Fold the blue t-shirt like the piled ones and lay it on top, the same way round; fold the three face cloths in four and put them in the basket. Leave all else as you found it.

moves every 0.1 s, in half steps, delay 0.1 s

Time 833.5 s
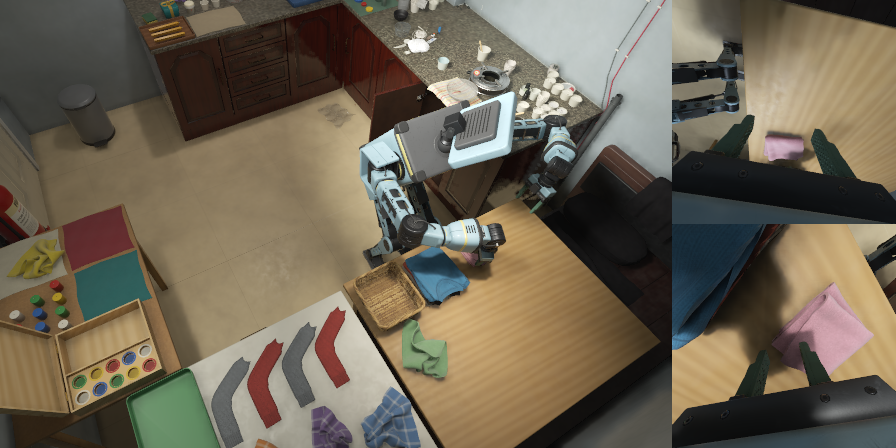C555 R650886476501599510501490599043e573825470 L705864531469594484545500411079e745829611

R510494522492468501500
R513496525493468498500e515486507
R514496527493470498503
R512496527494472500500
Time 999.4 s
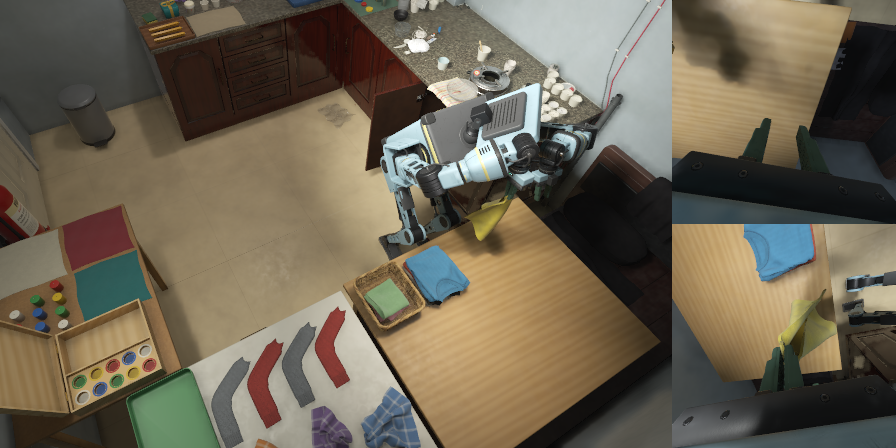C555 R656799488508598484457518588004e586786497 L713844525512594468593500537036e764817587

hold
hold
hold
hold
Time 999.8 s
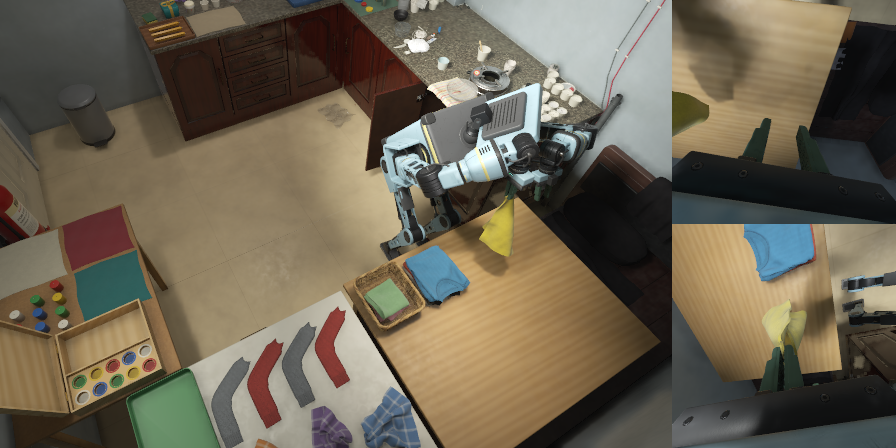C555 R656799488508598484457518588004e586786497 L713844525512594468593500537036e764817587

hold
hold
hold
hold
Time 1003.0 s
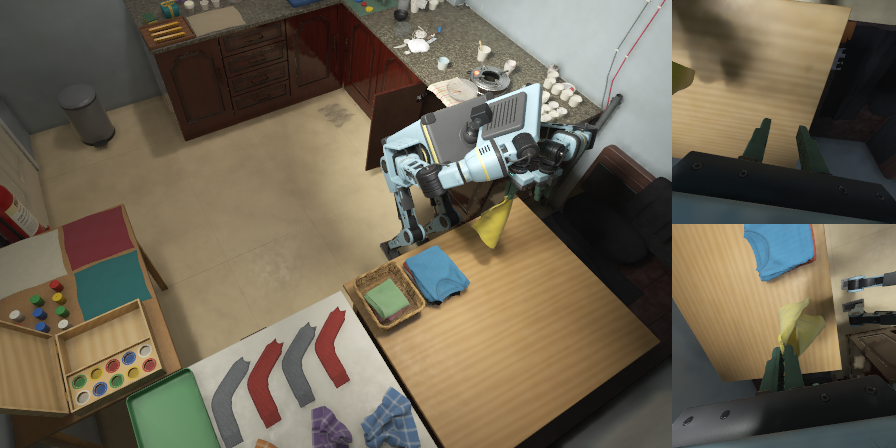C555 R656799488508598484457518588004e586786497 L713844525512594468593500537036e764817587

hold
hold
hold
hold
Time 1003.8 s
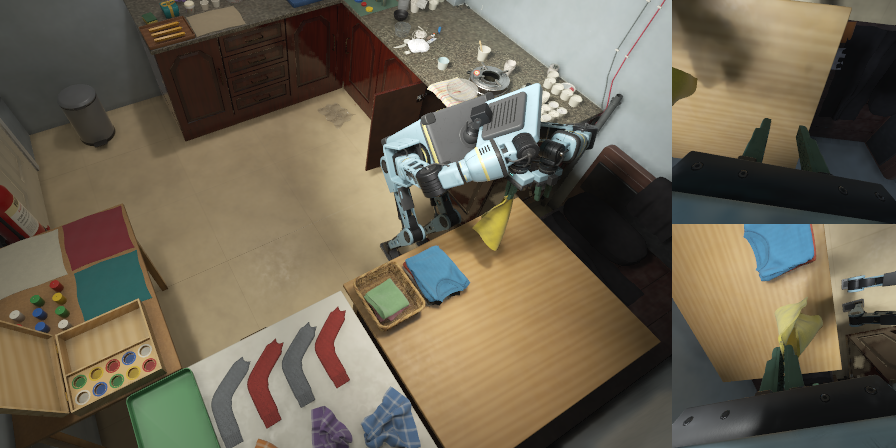C555 R656799488508598484457518588004e586786497 L713844525512594468593500537036e764817587

hold
hold
hold
hold
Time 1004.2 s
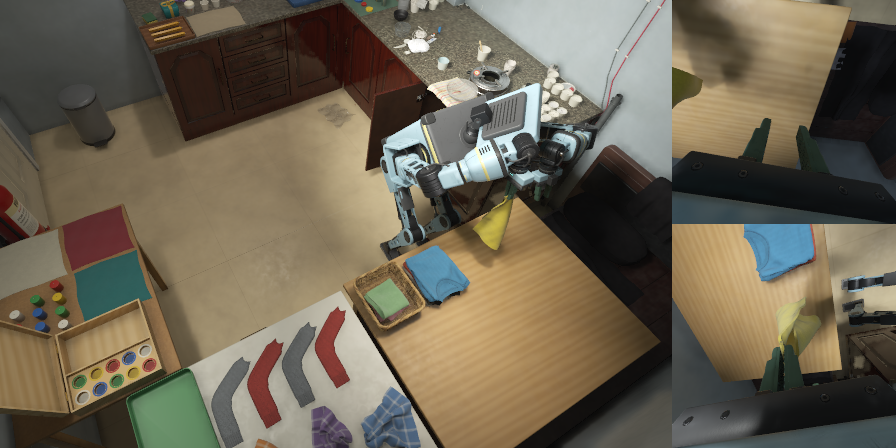C555 R656799488508598484457518588004e586786497 L713844525512594468593500537036e764817587

hold
hold
hold
hold
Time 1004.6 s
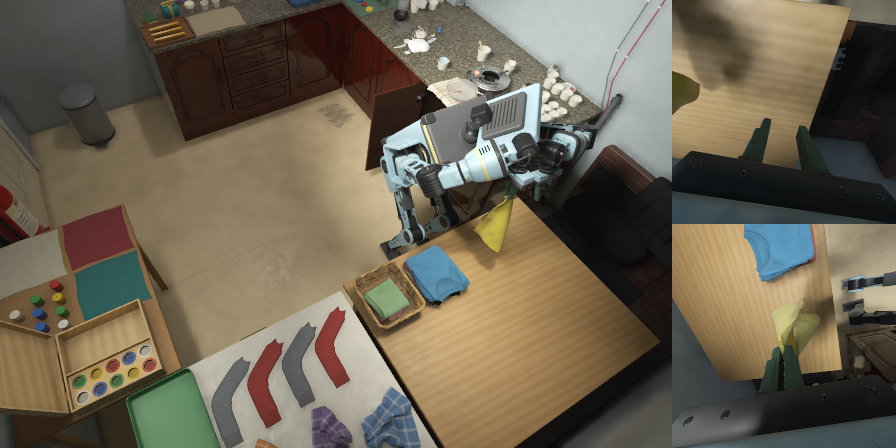C555 R656799488508598484457518588004e586786497 L713844525512594468593500537036e764817587

hold
hold
hold
hold
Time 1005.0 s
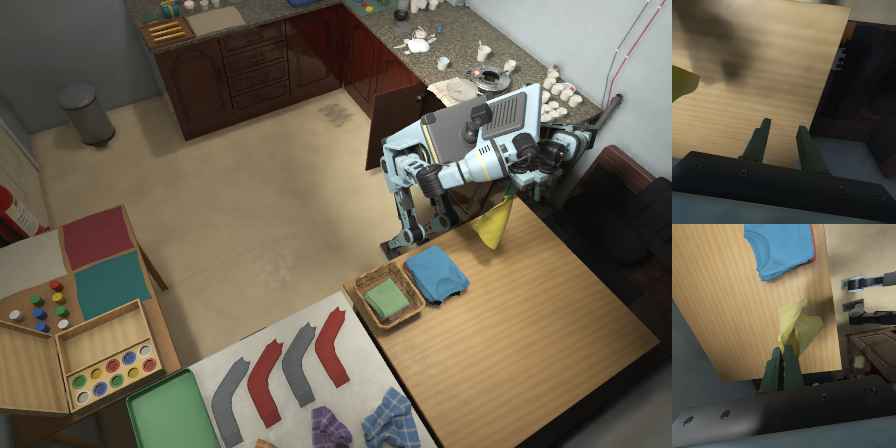C555 R656799488508598484457518588004e586786497 L713844525512594468593500537036e764817587

hold
hold
hold
hold
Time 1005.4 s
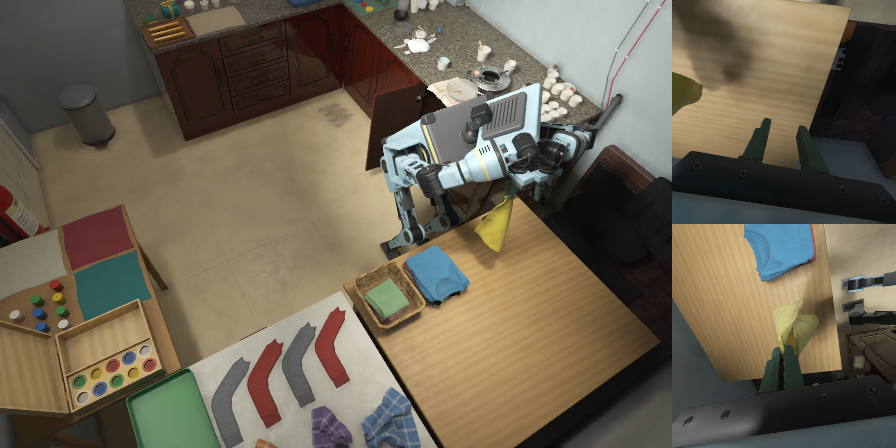C555 R656799488508598484457518588004e586786497 L713844525512594468593500537036e764817587

hold
hold
hold
hold
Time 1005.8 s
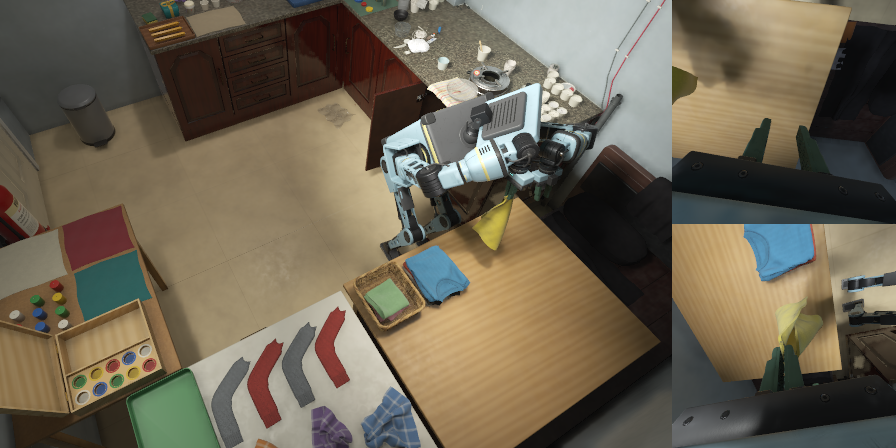C555 R656799488508598484457518588004e586786497 L713844525512594468593500537036e764817587

hold
hold
hold
hold
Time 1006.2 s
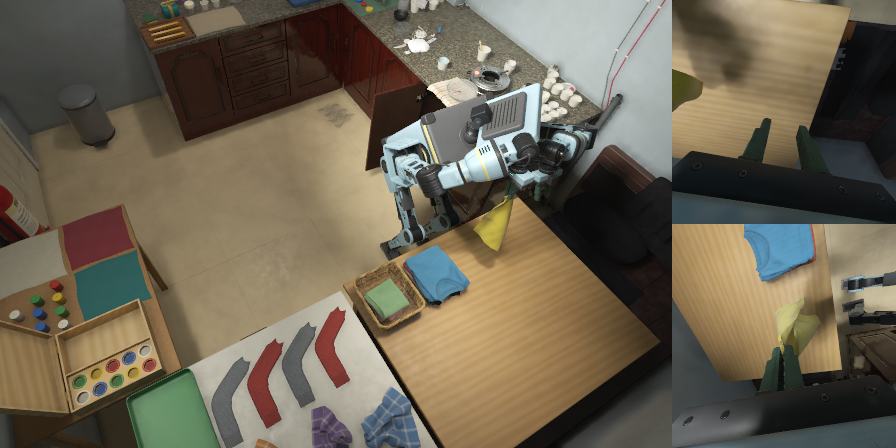C555 R656799488508598484457518588004e586786497 L713844525512594468593500537036e764817587

hold
hold
hold
hold
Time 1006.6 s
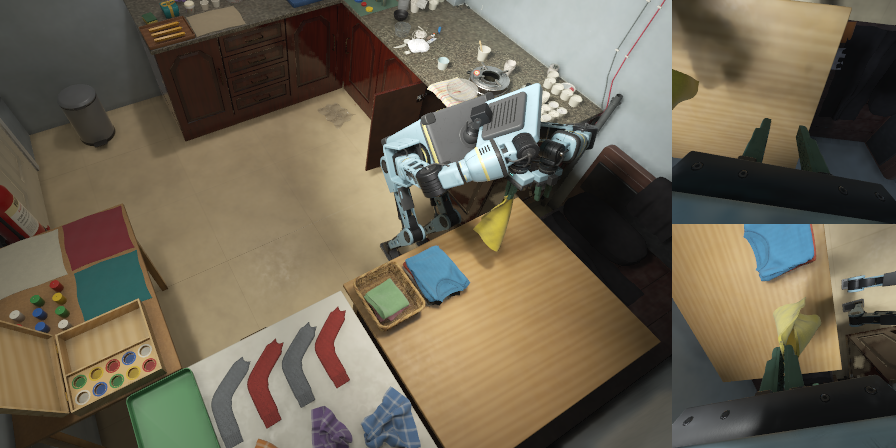C555 R656799488508598484457518588004e586786497 L713844525512594468593500537036e764817587

R501502508500502500500 L503500501500502500500
R502504518500504500500 L503500503
R504506528503506501500 L505500507503504501500
R504510535503508501500 L507502506503506501500
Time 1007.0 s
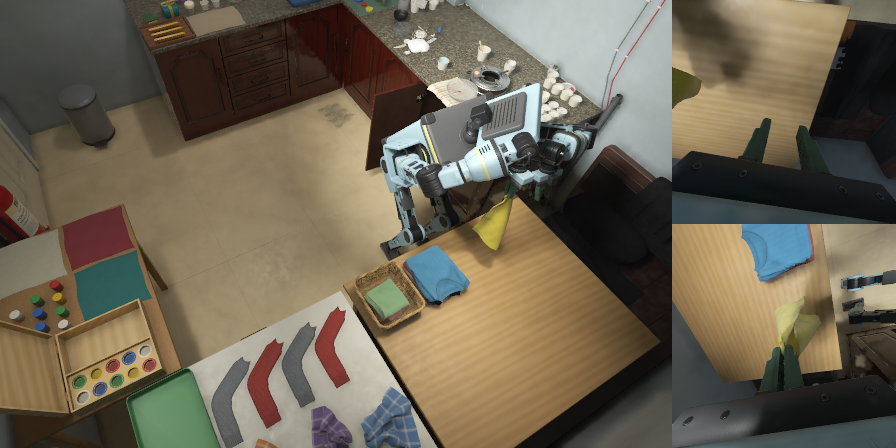C555 R656800490508598484458518589004e586786497 L713844525512594468593500536036e765818587

R507514538503510501500 L509504507502508499500
R508516540504510501500 L508504510502508499500
R509522542505512502500 L508504510503510501500
R510526539505516502500 L510506509503512501500
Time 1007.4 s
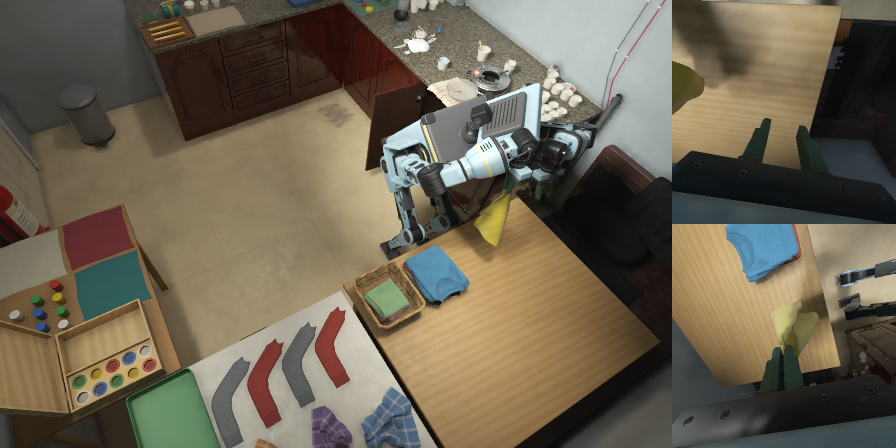C555 R657802498506599486464516592004e588785497 L715844527510595469595500531036e766819590

R510532533505518502500e505498502 L512508510504512501500
R509536524505518502500 L512508509504514501500
R506540511507514502500 L511510507504516501500
R506544498507510502500 L510512505504520501497
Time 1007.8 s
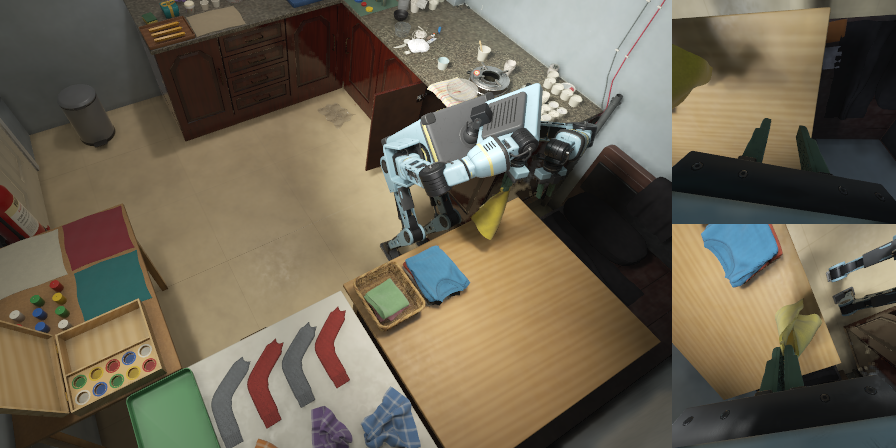C555 R659809505503599488476512596004e589786497 L717846529507595471598500522036e768821593

R509552484507506502500 L510516505505524502500
R514556474506504500500 L510518505505526502500
R516558467508502499500 L508518504506526500500
R516556467509502501500e504532482 L505518502506524500500
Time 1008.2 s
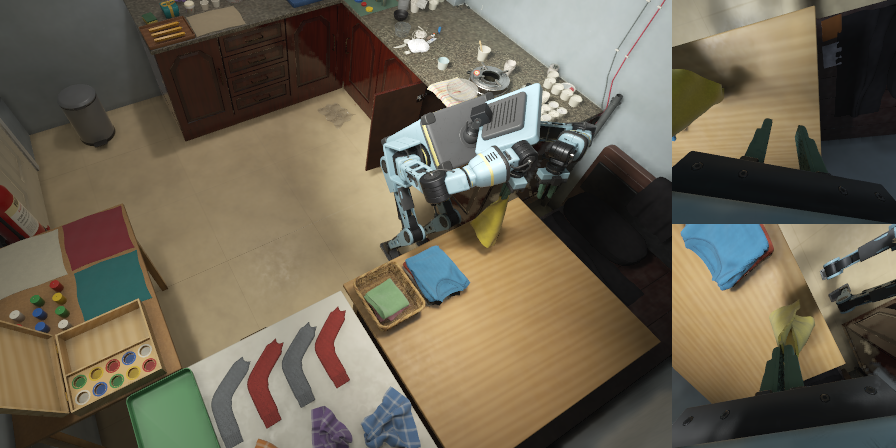C555 R661820503501600493481507598004e590792493 L719849530501596474600500505033e769824596

R516552467e506524487 L503516501504522499500
R516548469 L501512502502520499500
R516546469502502499500 L500510500502520499500
R516544467 L499510498503520501500
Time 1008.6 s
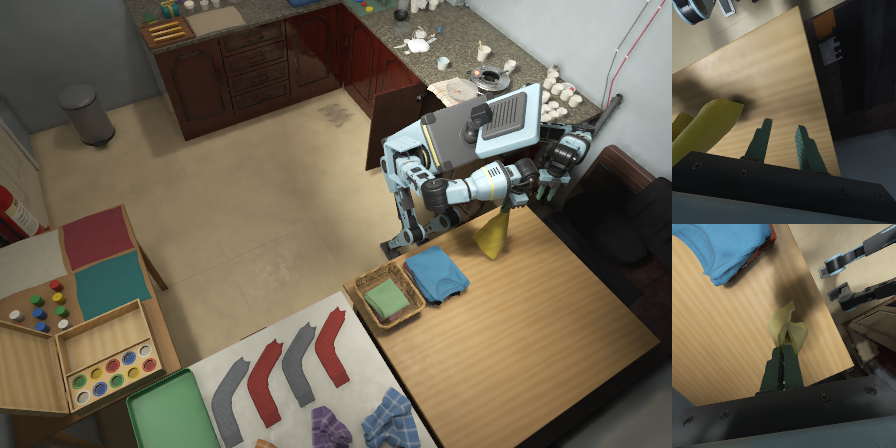C555 R665832495500600497482503598004e591798490 L720852530497597477599500488033e770827597

R516544467502500499500 L499510498503520501500
R517544466502500499500 L500510500502520499500
R517544466503500501500 L501510502502520499500
R517542464503500501500 L500510500502520499500
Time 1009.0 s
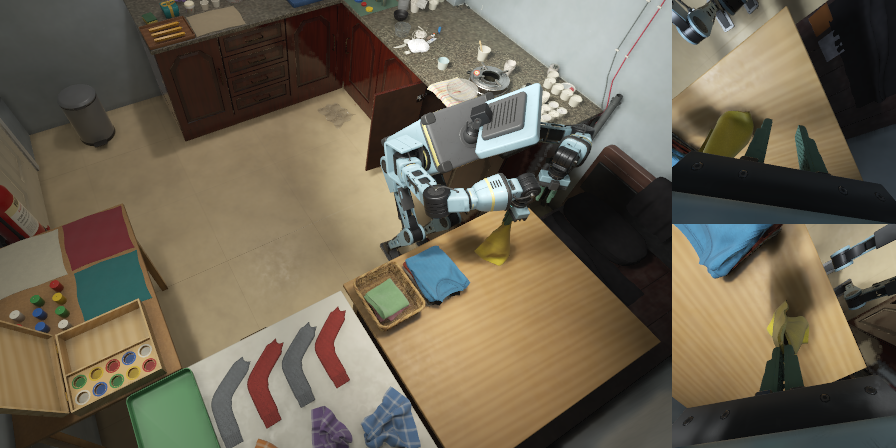C555 R668842488500600499482502598004e593804487 L720855530494598479596500473033e770829597

R517542466e511520496 L500510500502520499500
R519544463e509518497 L498510501502522499500e502500499
R519544463497500499500 L497510499502524499500
R519546465495500498500 L495510498502524499500
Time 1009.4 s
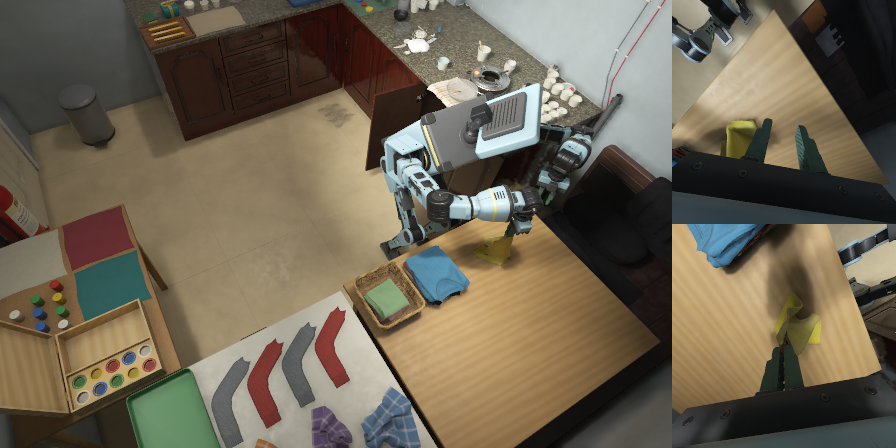C555 R672851480500600500482500598004e597809486 L720857530491598482591500458033e770830597

R517548464 L490512495502524499500
R518546462496502499500 L487512494501524497497
R518546462496502499500 L487512494501524497500
R520544463495500498500 L487514494502524499500
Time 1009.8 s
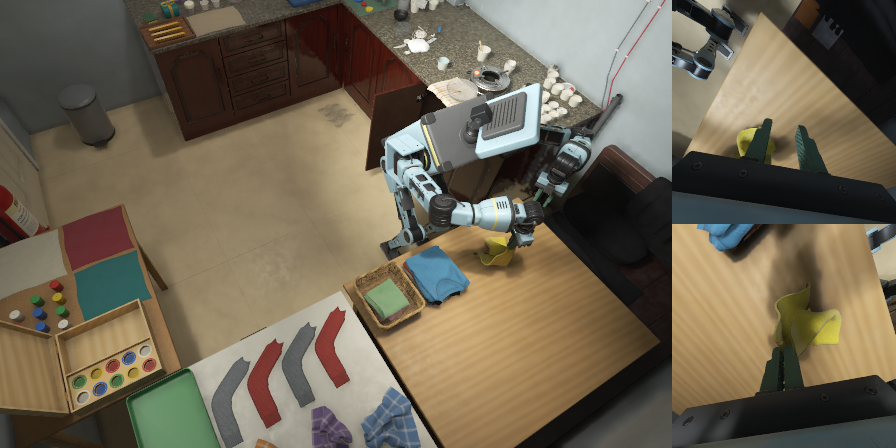C555 R676861472500600496482504598004e600815485 L718859529489598484581500442030e770831595

R520542461493500498500 L485514493502524499500
R519538459493500498500 L482514492502524499500
R520534461493500498500e521514505 L484514491502522499500
R519530463490500497500e519508506 L484514491500520500500
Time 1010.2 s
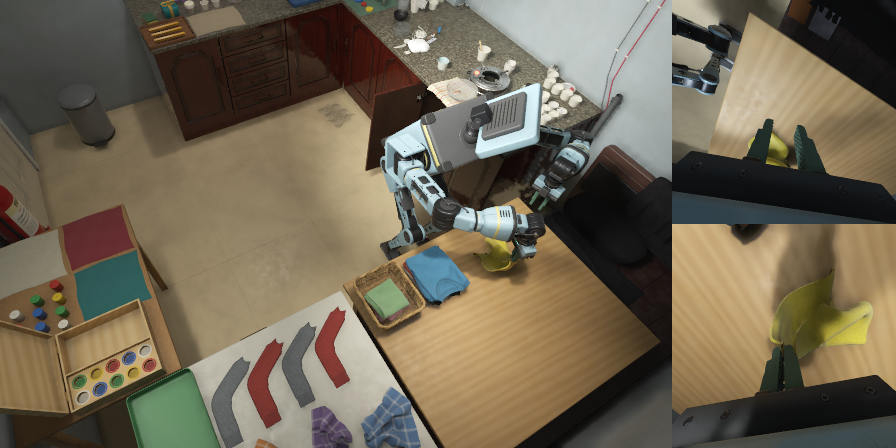C555 R680870464501600492482508598004e605820486 L715862528487598488569500428030e768833591

R517524466490502497500 L483512494498518501500
R514522469493502498500 L483510494500518500500
R512520474493500498500 L485510493500514500500
R511516479 L488510491500512500500
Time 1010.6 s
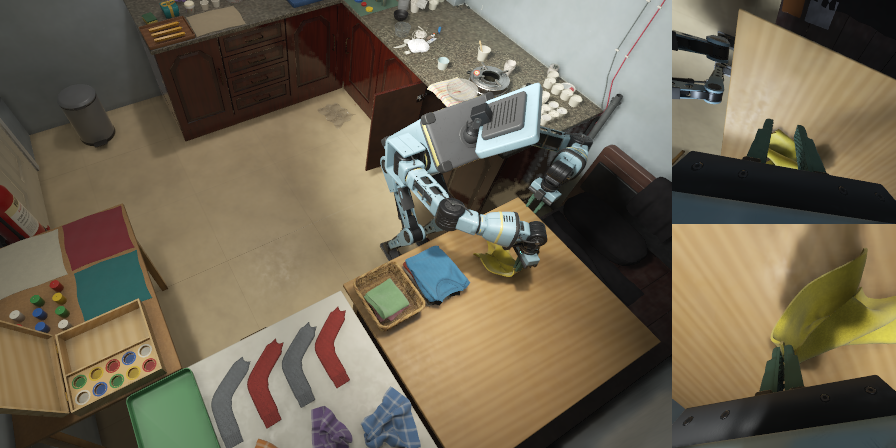C555 R684876456502599487482514598004e609823487 L711865526486598490558500419030e767834588

R508510482496500499500 L490506495500510500500
R508506486 L492504496500506500500
R504504492497500499500
hold
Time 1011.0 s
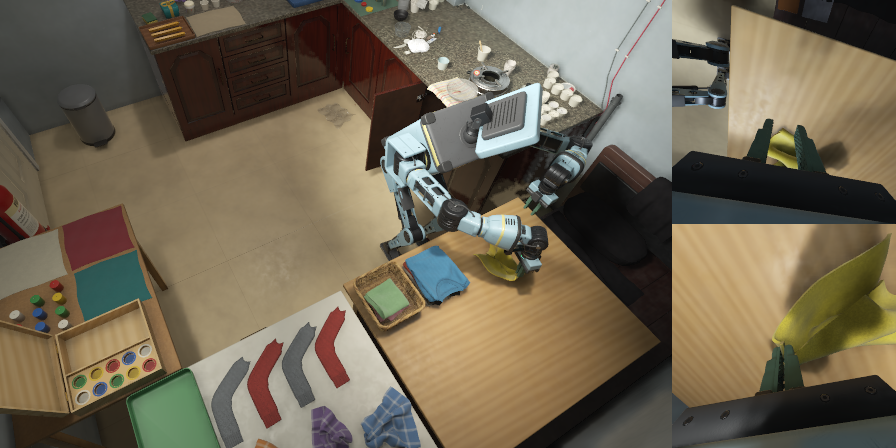C555 R686879453503599484482517597004e612825488 L709866525485599491552500415030e766835585

hold
hold
L495500498500498500500
L491500493500492500500
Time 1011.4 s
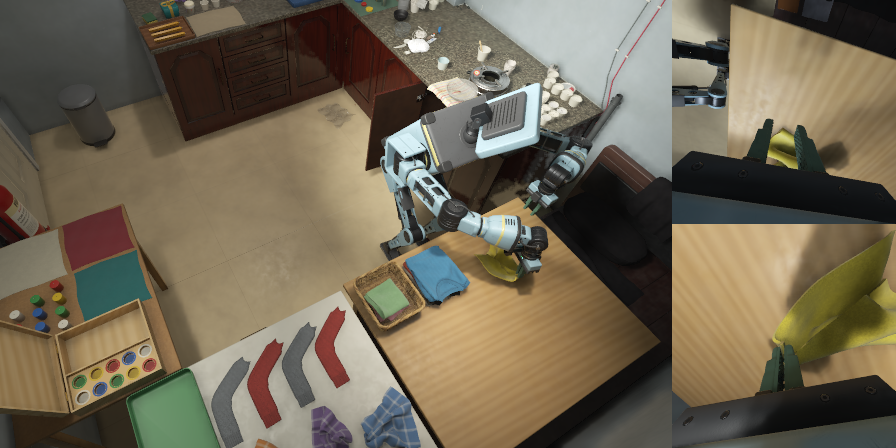C555 R686879452503599483482517597004e612825488 L709866525485599491553500415030e766835585

R500500500501502497500 L485500488502486499500
R502500499502502495500 L482500485502484499500
R502500499502500495500 L479500482501480497500
R500500500502500495500 L473502480501474497500e483484470
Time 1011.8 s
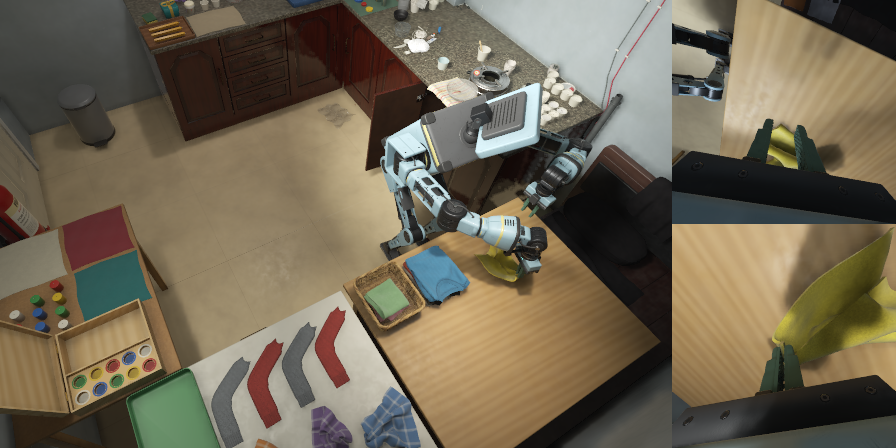C555 R686879452505599484483516597004e611825487 L706866522487599491561501421030e764835582

R500500500502500495500 L470502475503470497500e478484463
R500500500502500495500 L467500474503468497500
R500500500502500493500 L467502474503468497500
R500498500504500492500 L469502473503468497500
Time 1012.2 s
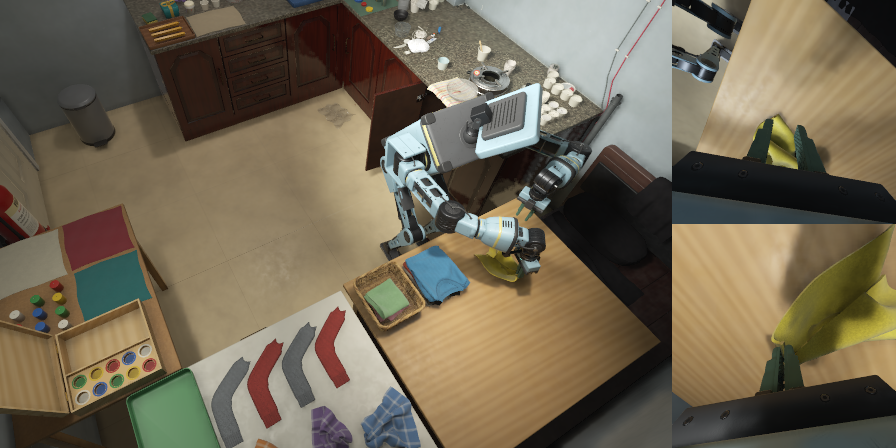C555 R686879452509599486483515597004e610826487 L699867517491599490577501437030e760832574

R500498500504500494500 L467502474503468497500
R501500497504500494500 L467502474501466497500
R501500497504500492500 L469504473501466497500
R500500500504502492500 L469504473502468499500
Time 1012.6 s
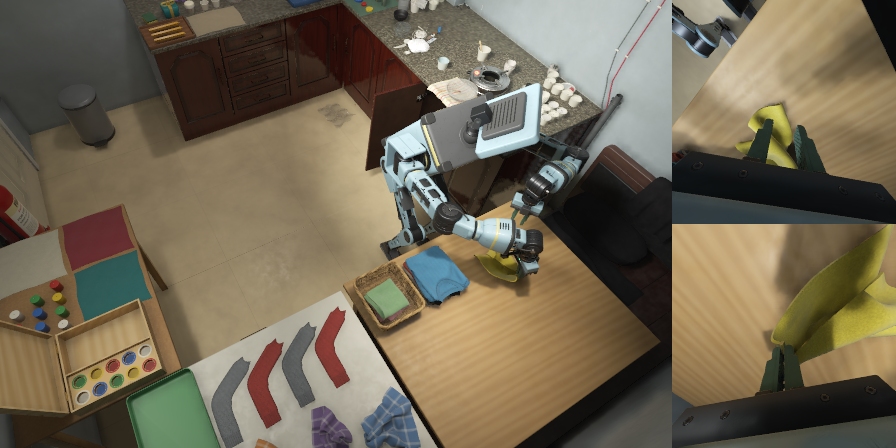C555 R686879452514598490484513598004e607827485 L692867511496599491591500458030e753830565

R501500502504500494500 L469504473504468499500
R500500500504500494500 L471504474504468499500
R499500498504500494500 L471504474502468499500e466490472
R500500500504500492500 L471506474503468501500e467490474
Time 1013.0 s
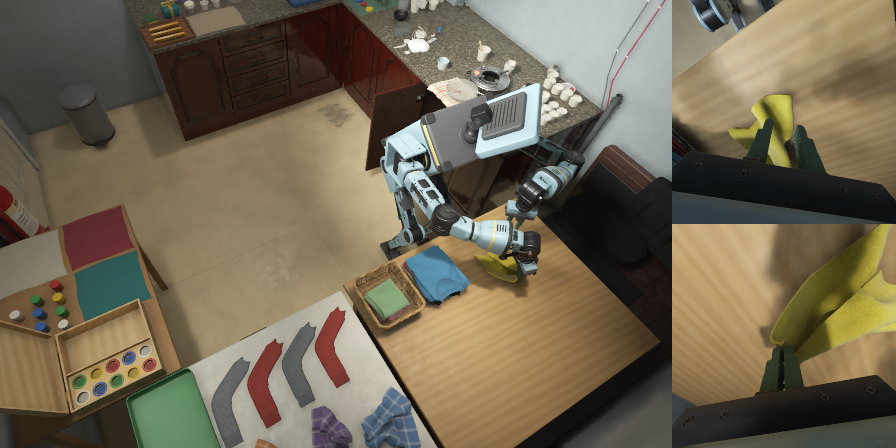C555 R686879452518598493484510598004e605828485 L686868505498600493598500481030e746829558

R500500500502500493500 L471506474503468501500
R500500500502500495500 L471508474503466501500
R500498500504500494500 L471510474504466499500
R500500500504500494500 L471512474504468499500
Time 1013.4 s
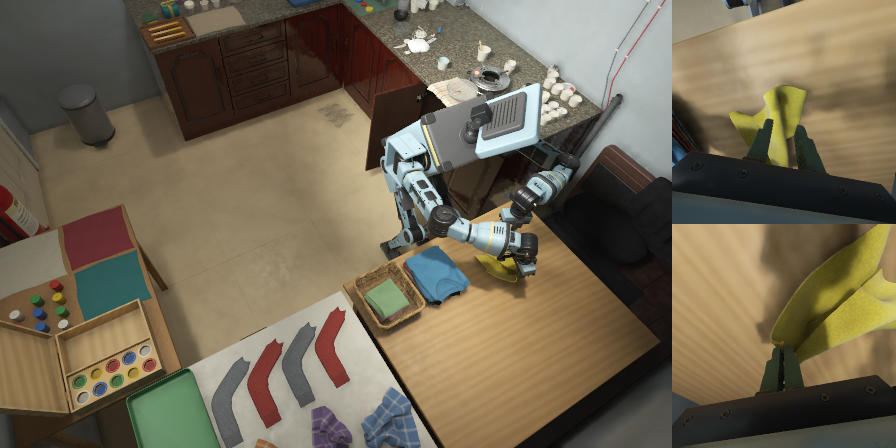C555 R686879452523597495484509598004e603829484 L679870499499600495600501507030e739828552

R500500500504500494500 L471512474502468499500
R500500500504500494500 L471514474503468501500
R500500500504500494500 L471522474503470501500
R500500500504500494500 L472528476502472499500
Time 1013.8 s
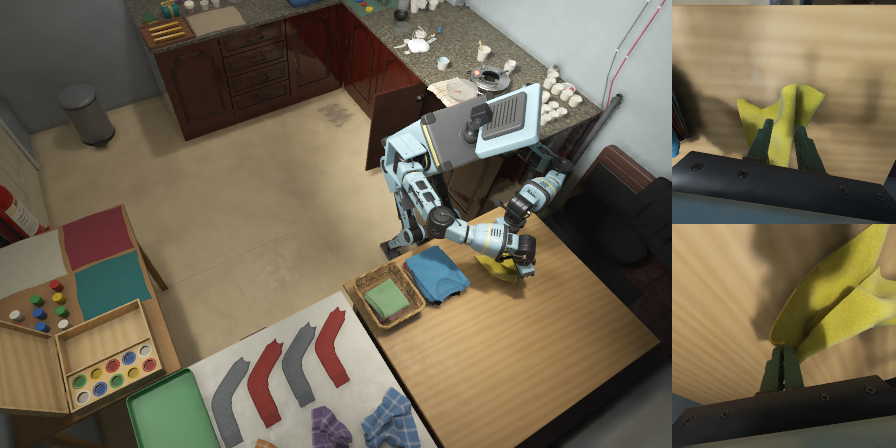C555 R686879452527596498484506599004e601830483 L673873493500600499595500530030e731829547

R500500500502500495500 L475532479500478500500
R500500500501500496500 L479532482501482502500
R500500500501500497500 L484528487501486502500e482508492
R500500500501500497500 L488520490500490500500
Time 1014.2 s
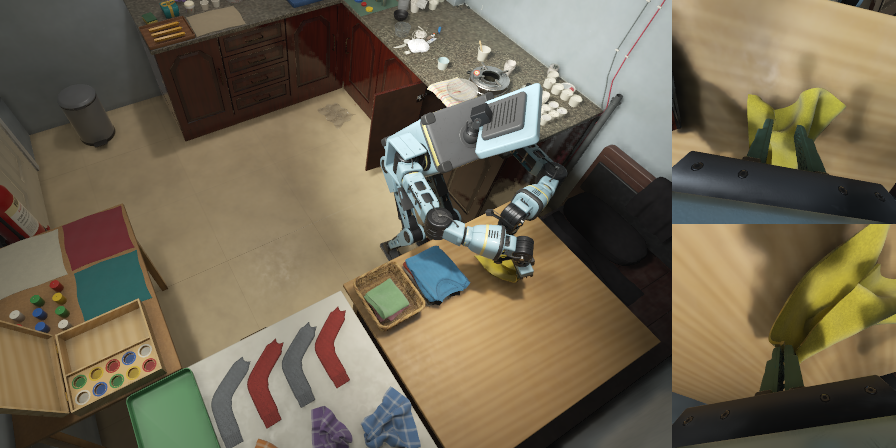C555 R686879452530595500484506599004e599831482 L668879489500600500589500546030e724833543

hold
L497502499500498500500
hold
hold
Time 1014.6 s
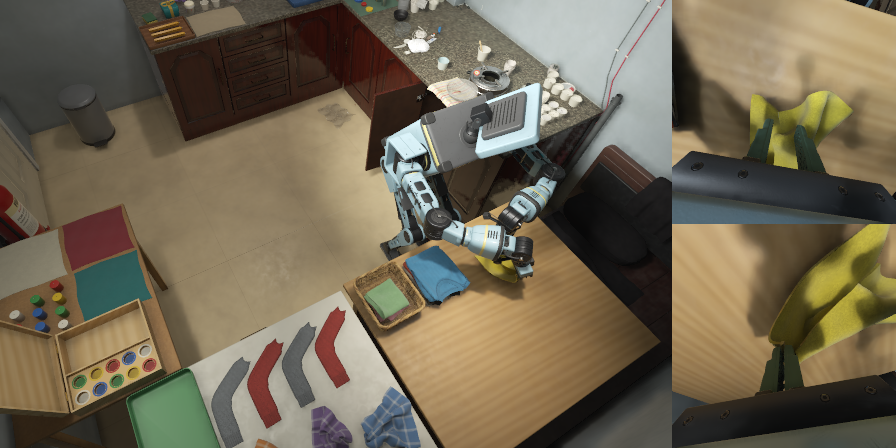C555 R686879452531595500484505599004e598831482 L667881488500600500587500549030e722833542

L502502499496496501500
L503504497494490502500
L505510496492484501500
L504514494490480502500
